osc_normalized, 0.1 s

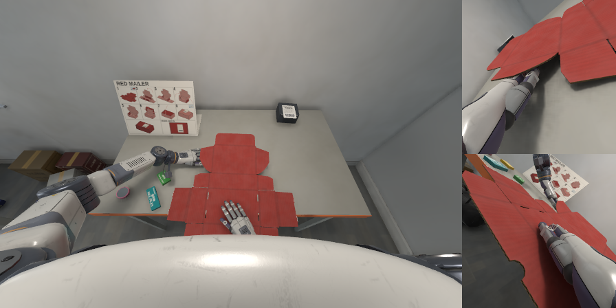R 245 -15 733, 30 18 -94, 81 48 35, 31, tips 55 104 74, 27 144 95, 4 156 99, -18 146 96, -40 121 87. L 547 191 748, 9 -22 -97, -37 90 -24, 30, tips 55 -104 74, 27 -143 97, 4 -153 102, -18 -145 98, -40 -123 85. Base. Head 0 56. Camera 121 0 1496, 56 0 -83, 0 -100 0

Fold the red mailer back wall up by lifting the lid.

[0.000, 0.000, 0.000, 0.000, 0.000, 0.000, 0.40, 0.000, 0.000, 0.000, 0.000, 0.000, 0.000, 0.000, -0.007, 0.000, 0.000, 0.006, -0.013, 0.000, 0.000, 0.000, -0.003, -0.006, 0.002, -0.012, -0.001, 0.000, 0.38, 0.000, 0.000, 0.000, 0.000, 0.000, 0.000, 0.000, 0.000, 0.000, 0.000, 0.000, 0.000, 0.000, 0.000, 0.000, 0.000, 0.000, 0.000, 0.000, 0.000]
